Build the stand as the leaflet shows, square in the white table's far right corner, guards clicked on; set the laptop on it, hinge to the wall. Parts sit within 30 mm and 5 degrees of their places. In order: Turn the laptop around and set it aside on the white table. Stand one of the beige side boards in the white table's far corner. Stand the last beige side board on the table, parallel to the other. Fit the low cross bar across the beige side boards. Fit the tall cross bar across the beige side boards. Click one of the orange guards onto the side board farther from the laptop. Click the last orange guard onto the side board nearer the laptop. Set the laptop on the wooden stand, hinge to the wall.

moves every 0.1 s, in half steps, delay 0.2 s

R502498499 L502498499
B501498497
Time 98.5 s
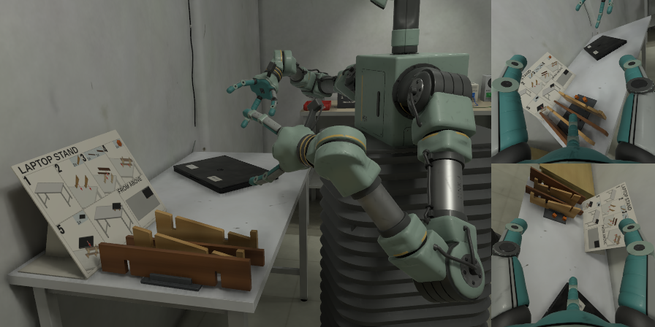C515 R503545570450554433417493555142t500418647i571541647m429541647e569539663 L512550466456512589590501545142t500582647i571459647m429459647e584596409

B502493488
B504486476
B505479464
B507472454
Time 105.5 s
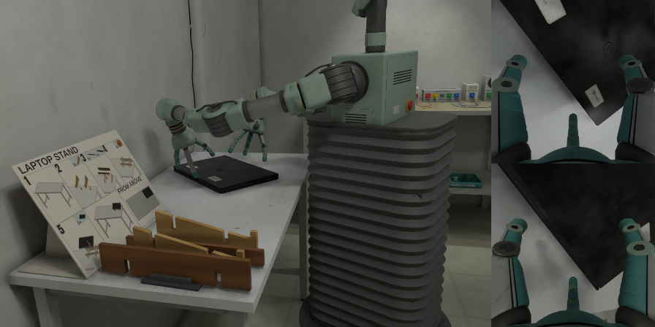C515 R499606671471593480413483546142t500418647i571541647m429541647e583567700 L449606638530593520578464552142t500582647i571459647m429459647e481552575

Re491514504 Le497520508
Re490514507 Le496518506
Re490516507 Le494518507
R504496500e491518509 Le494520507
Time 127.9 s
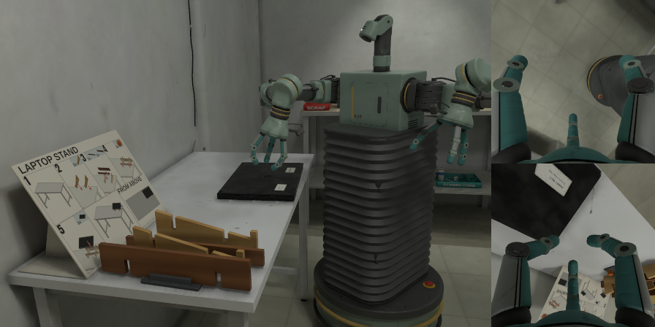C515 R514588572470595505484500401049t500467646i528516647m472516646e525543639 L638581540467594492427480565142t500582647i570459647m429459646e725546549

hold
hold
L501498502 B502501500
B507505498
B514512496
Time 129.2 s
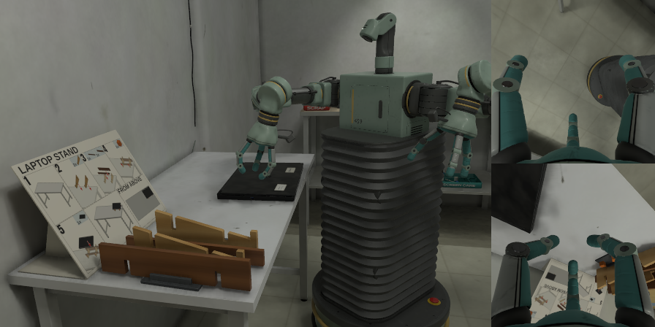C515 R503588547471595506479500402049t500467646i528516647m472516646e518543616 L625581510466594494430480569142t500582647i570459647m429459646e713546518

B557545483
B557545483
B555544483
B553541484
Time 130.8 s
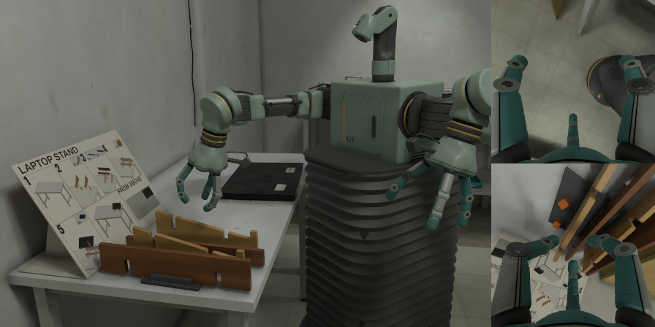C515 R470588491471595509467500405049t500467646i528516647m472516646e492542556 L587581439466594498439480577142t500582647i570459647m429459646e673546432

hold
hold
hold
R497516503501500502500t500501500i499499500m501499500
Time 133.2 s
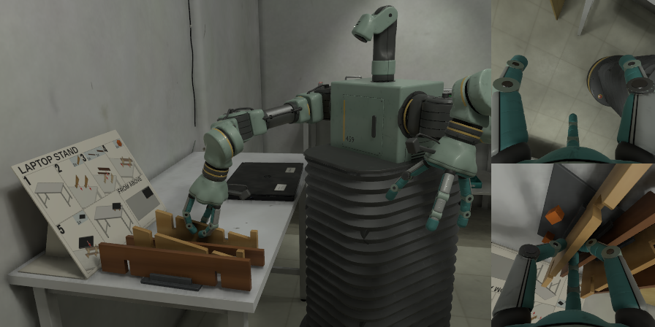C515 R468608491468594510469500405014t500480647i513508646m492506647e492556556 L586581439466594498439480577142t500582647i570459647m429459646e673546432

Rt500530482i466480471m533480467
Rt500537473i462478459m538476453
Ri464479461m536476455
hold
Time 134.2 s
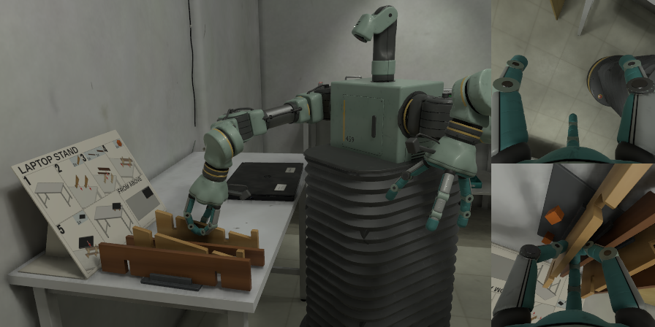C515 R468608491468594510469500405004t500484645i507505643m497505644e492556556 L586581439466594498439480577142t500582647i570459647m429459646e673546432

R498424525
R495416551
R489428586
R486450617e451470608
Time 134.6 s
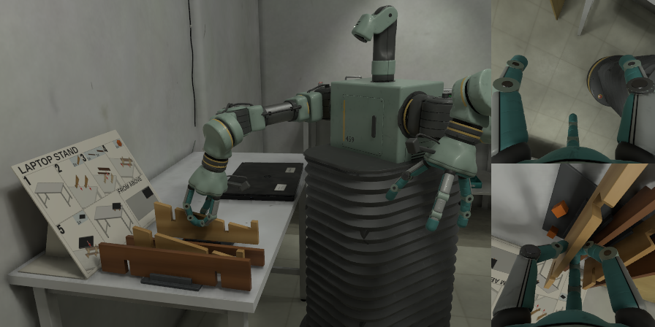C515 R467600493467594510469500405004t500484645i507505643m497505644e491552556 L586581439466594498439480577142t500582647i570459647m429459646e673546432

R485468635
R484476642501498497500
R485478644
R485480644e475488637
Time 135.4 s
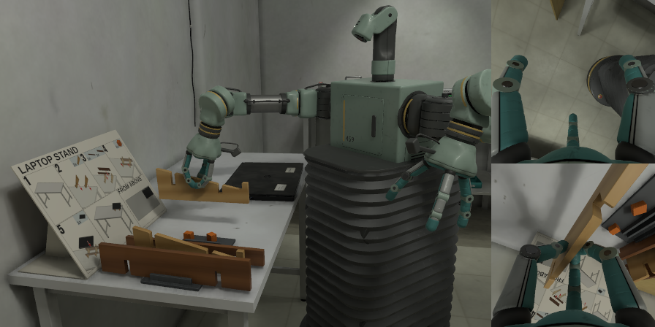C515 R462590533468594510470500405004t500484645i507505643m497505644e479543594 L586581439466594498439480577142t500582647i570459647m429459646e674546433

R490488646499500498500
R492488645e525512636
R494490644 L501498502
R494492646
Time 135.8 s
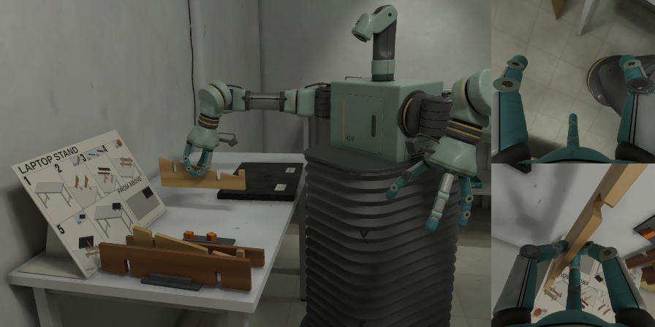C515 R460588556468594509470499405004t500484645i507505643m497505644e479543617 L586581439466594498439480577142t500582647i570459647m429459646e674546433

R494494646
R496496645502498499500
R498498644
R498500644
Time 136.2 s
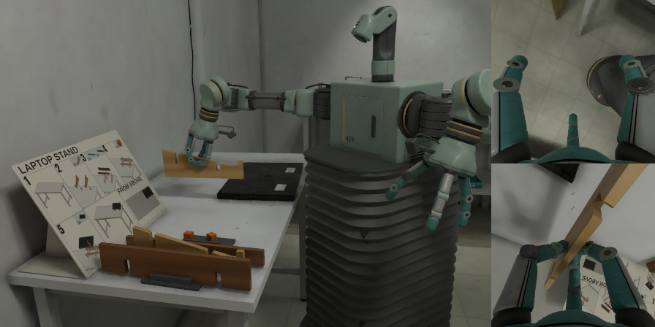C515 R459587579469595509470499405004t500484645i507505643m497505644e486545639 L586581439466594498439480577142t500582647i570459647m429459646e673546432

R501500645
R501502645
R503502644499500498500
R503502644
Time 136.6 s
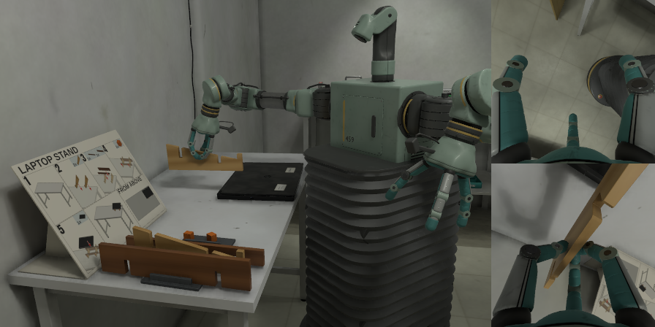C515 R458588602469595509471500404004t500484645i507505643m497505644e497547659 L586581439466594498439480577142t500582647i570459647m429459646e673546432

R503504646
R505504645
R505506645
R506508642
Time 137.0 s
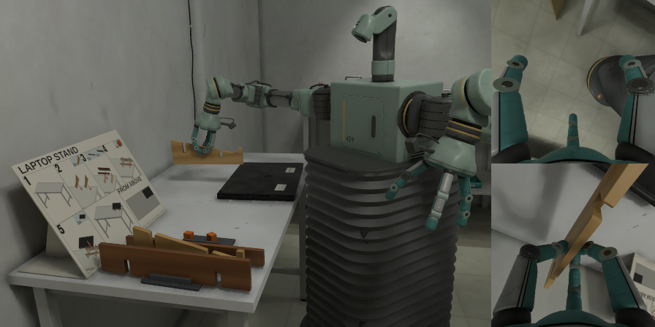C515 R458589625470595508471499404004t500484645i507505643m497505644e513547675 L586581439466594498439480577142t500582647i570459647m429459646e673546432

R509510643502498499500
R511510643
R511512643
R513514644
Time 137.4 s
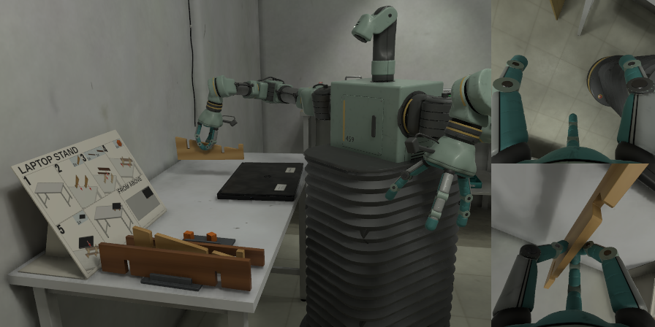C515 R459591648470595509471500404004t500484645i507505643m497505644e529545685 L586581439466594498439480577142t500582647i570459647m429459646e673546432

R515516643e568502524
R515518643e559510519
R516520640
R518522639500498500500
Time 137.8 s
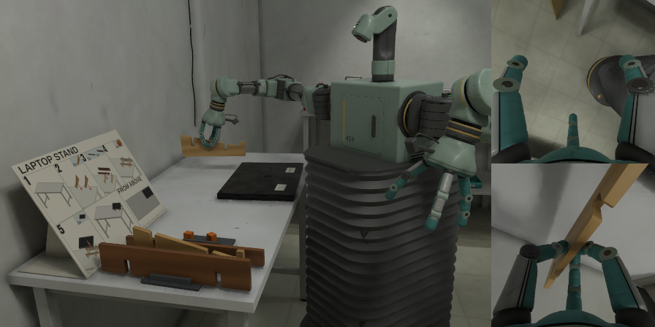C515 R460593671470595509472500404004t500484645i507505643m497505644e542543690 L586581439466594498439480577142t500582647i570459647m429459646e673546432

R519522641
R521522640
R522524638e513516505
R520524634e503520503
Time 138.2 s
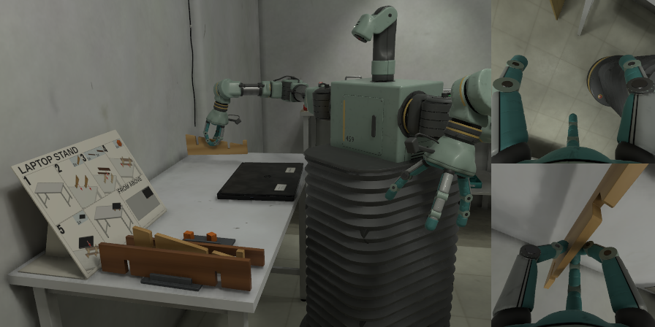C515 R463597693471595508472500404004t500484645i507505643m497505644e549545692 L586581439466594498439480577142t500582647i570459647m429459646e673546432

R519522623e494518501
R518518611502500499500e487516495
R516514592
R513510571
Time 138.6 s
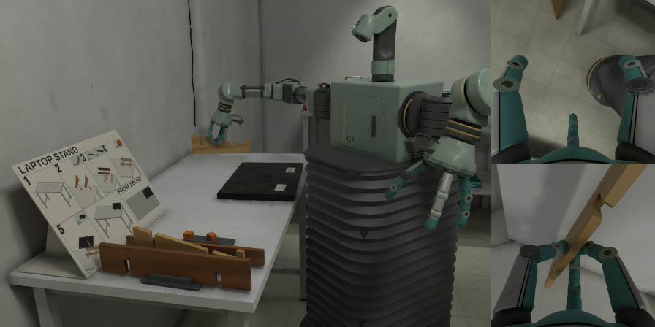C515 R465602714471595508473499404004t500484645i507505643m497505644e551548693 L586581439466594498439480577142t500582647i570459647m429459646e673546432

R510506546
R506500523
hold
hold
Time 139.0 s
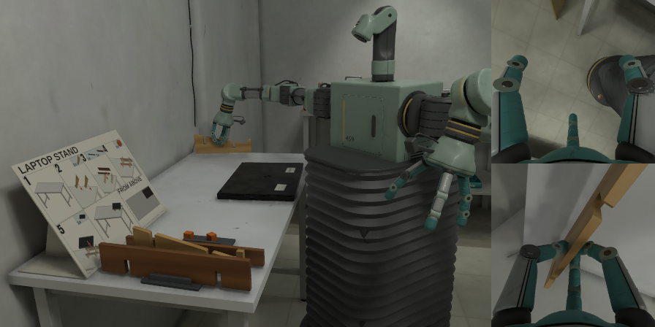C515 R467604726471595508473500404004t500484645i507505643m497505644e548549692 L586581439466594498439480577142t500582647i570459647m429459646e673546432

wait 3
R504496498
R505494496
hold
R504494498
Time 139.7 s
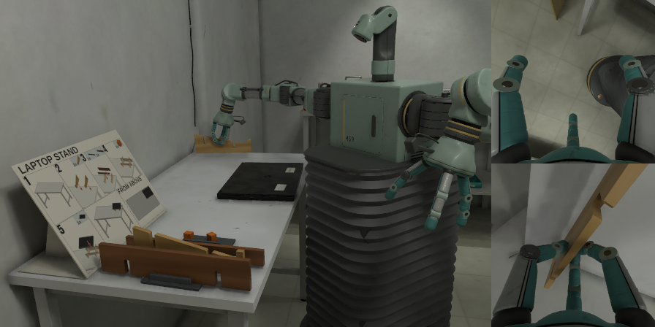C515 R467604726471595508473500404004t500484645i507505643m497505644e548549692 L586581439466594498439480577142t500582647i570459647m429459646e673546432

hold
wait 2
R492500502497500503500
R482506504496500506500
R475508507494502507500
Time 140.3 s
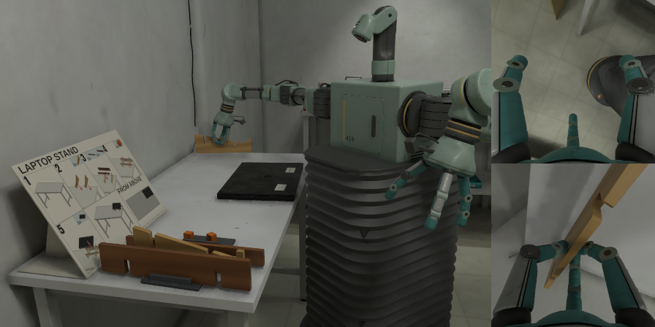C515 R467604726471595508473500404004t500484645i507505643m497505644e548549692 L586581439466594498439480577142t500582647i570459647m429459646e673546432

R475508507496502506500
R483512506498502505500
R492516502
R500518500
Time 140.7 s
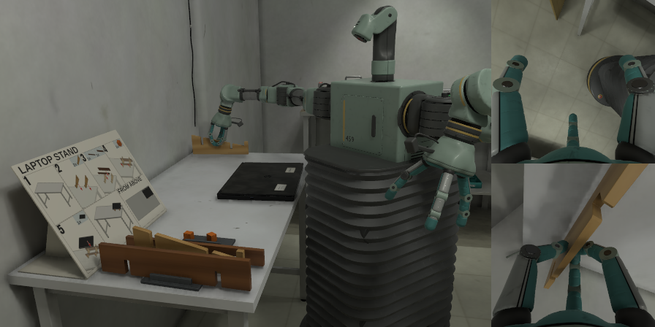C515 R463606727468595506472497404004t500484645i507505643m497505644e545550691 L586581439466594498439480577142t500582647i570459647m429459646e673546432

R504516498
R504510498
hold
R502498499
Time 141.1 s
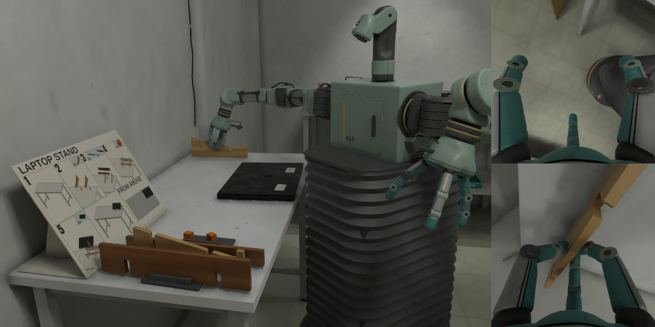C515 R462609727467594506472496404004t500484645i507505643m497505644e544551691 L586581439466594498439480577142t500582647i570459647m429459646e673546432

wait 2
Rt500519490i479487484m522485481
Rt500500501i499500500m501500500
R502494499t500499500i501501500m499501500
Rt500498500i502501500m498501500
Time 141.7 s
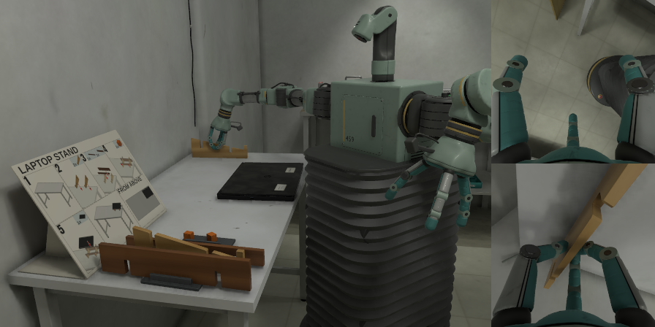C515 R462610727467594506472496404005t500483645i507505643m497505645e544551691 L586581439466594498439480577142t500582647i570459647m429459646e673546432

Rt500497499i502501499m498501499
R503496501498500501500t500492500i508504501m490504500
Rt500482500i516508502m479510501
R502492499t500486501i516508503m479509502
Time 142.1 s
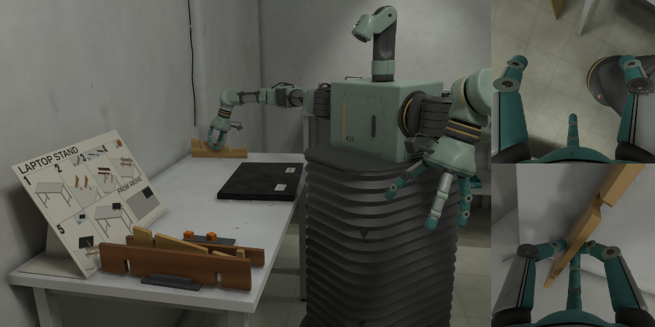C515 R462610727467594506472496404012t500479645i510507644m494508645e544551691 L586581439466594498439480577142t500582647i570459647m429459646e673546432

R502474499t500494501i512506502m485506501
R501450493t500502500
R499432470t500502500
R497424442i502501500
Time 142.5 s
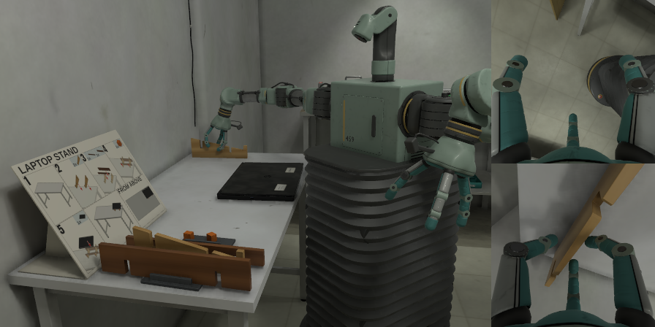C515 R462608727467594505472495404048t500465647i526515647m473516647e544551691 L586581439466594498439480577142t500582647i570459647m429459646e673546432

R492434407502500499500e523486507
R489448382
R488460364
R488466358
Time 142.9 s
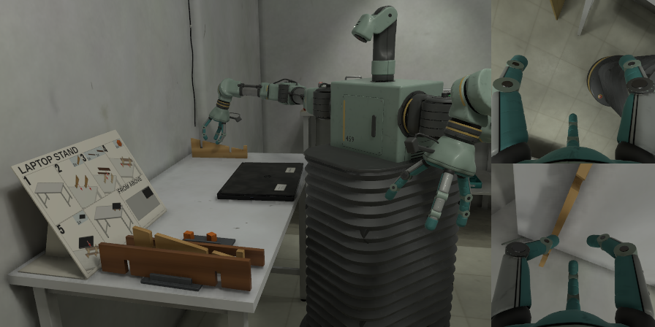C515 R461597717467594506472496404050t500467646i528517647m472517647e546548692 L586581439466594498439480577142t500582647i570459647m429459646e673546432

R489468356499502498500
R490470355e482486495
R490472355e470492492
R492472354
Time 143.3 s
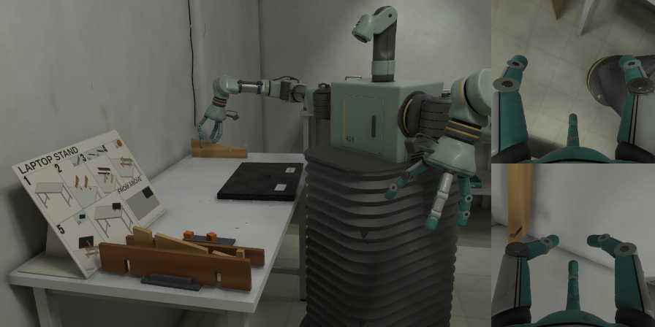C515 R459592695467594507471497404050t500467646i529517647m472517647e548545692 L586581439466594498439480577142t500582647i570459647m429459646e673546432

R493474356
R495476355
R495478355499500498500
R497480354
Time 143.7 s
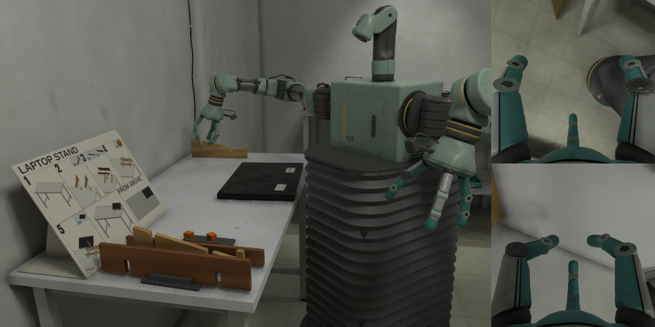C515 R457588672468594507471497404050t500467646i529517647m472517647e543544691 L586581439466594498439480577142t500582647i570459647m429459646e673546432

R498482353
R501486354500502500500
R501486354500502500500
R503488353
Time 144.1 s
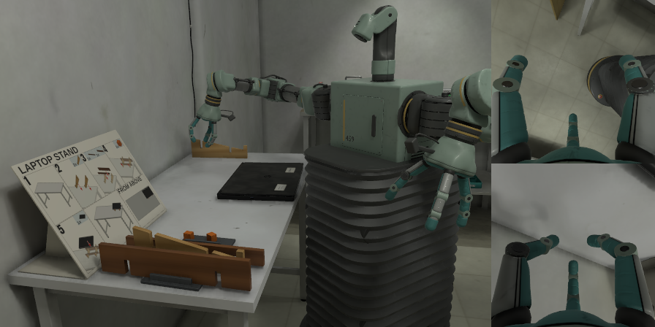C515 R457585648469595507471497404050t500467646i529517647m472517647e532543686 L586581439466594498439480577142t500582647i570459647m429459646e673546432

R503488353
R505490352e393518417 Le500500500
R506492354e393512406
R506492354502502499500e399500399 Le497502499
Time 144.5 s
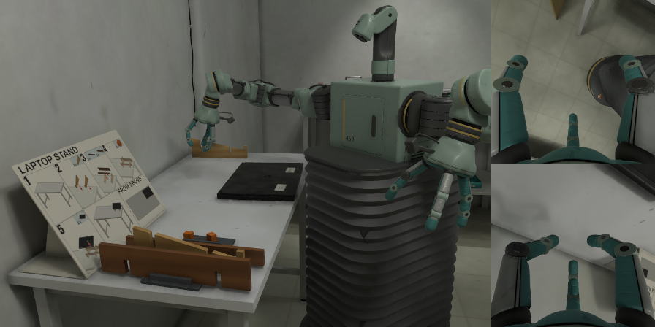C515 R457584625469595507470498405050t500467646i529517647m472517647e516547677 L586581439466594498439480577142t500582647i570459647m429459646e673546432

R507494353
R509494353
R510496354
R511496356499500498500
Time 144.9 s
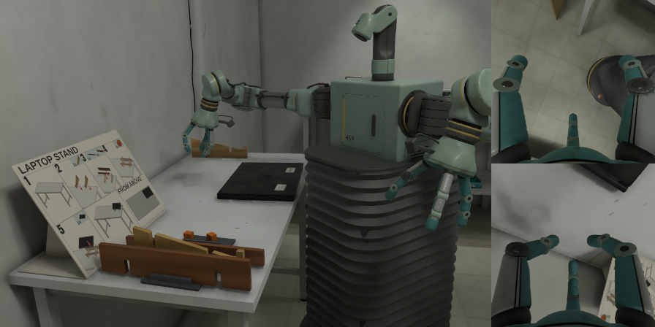C515 R457583601469595508469498405050t500467646i529517647m472517647e499548662 L586581439466594498439480577142t500582647i570459647m429459646e673546432

R513498355
R515500355
R516504354500502500500e451486364
R517506356e459494358
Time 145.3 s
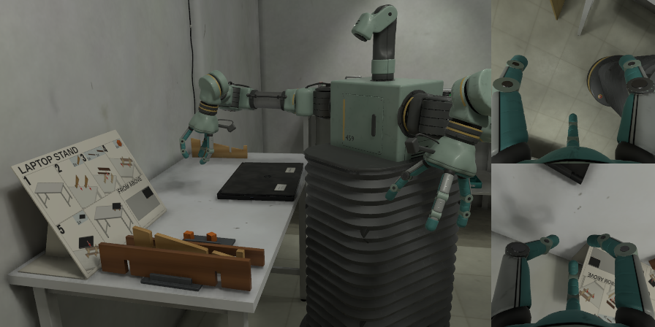C515 R459583578470595509469499405050t500467646i529517647m472517647e487545643 L586581439466594498439480577142t500582647i570459647m429459646e673546432

R517508356
R520508357
R520510357
R522512358499500498500e496502357
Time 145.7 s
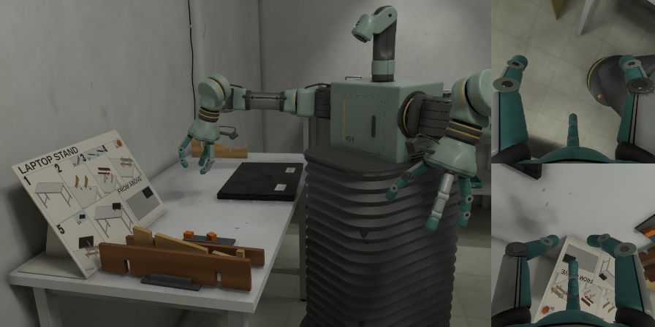C515 R461584554470595509468499405050t500467646i529517647m472517647e480542620 L586581439466594498439480577142t500582647i570459647m429459646e673547432

R522514358e505512357 Le500494500
R523516359e513518355
R524518361e522520356
R525518363e530522360
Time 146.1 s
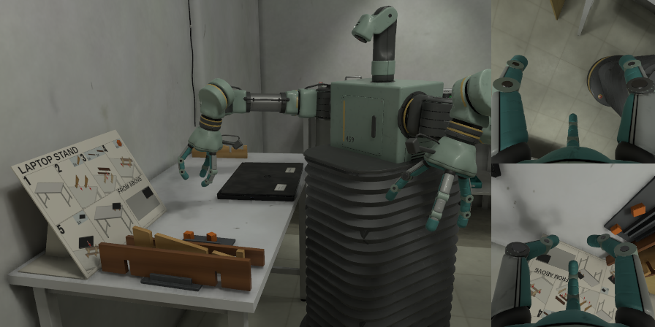C515 R465587531471595510468500405050t500467646i529517647m472517647e479542597 L586581439466594498439480577142t500582647i570459647m429459646e673547432

R524516375500500500500e536520369
R521514389e540522382
R517510408
R515510427498500501500
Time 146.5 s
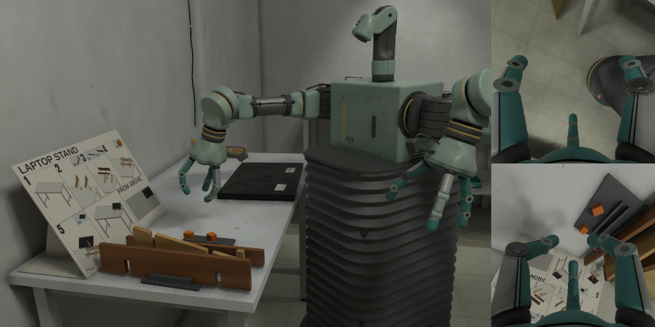C515 R468590509472595510468501405050t500467646i529517647m472517647e483544575 L586581438466594498439480577142t500582647i570459647m429459646e673546432

R510502454
hold
hold
R501498502
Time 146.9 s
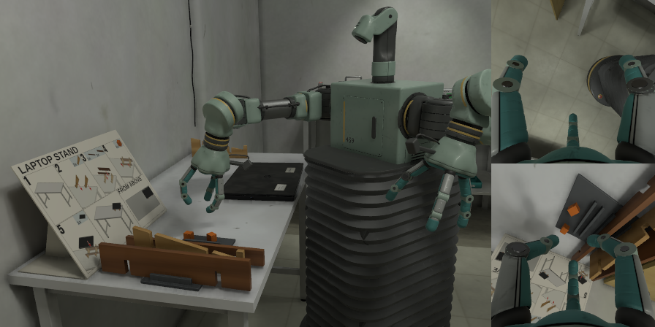C515 R471592497472595510468500405050t500467646i529517647m472517647e488546561 L586581438466594498439480577142t500582647i570459647m429459646e673547432

hold
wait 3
R501498506
hold
hold
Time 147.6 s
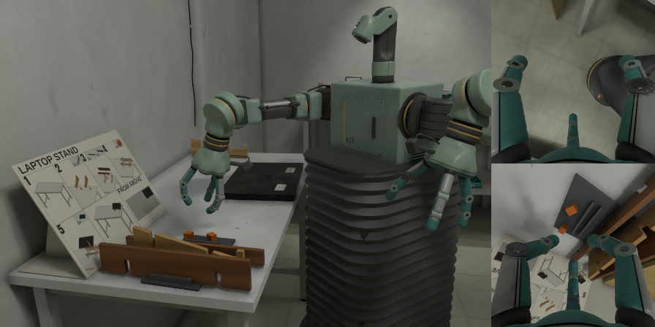C515 R471592496471595510468500405050t500467646i529517647m472517647e489547561 L586581439466594498439480577142t500582647i570459647m429459646e673547432

hold
hold
B503503500
B511511500
B523522501
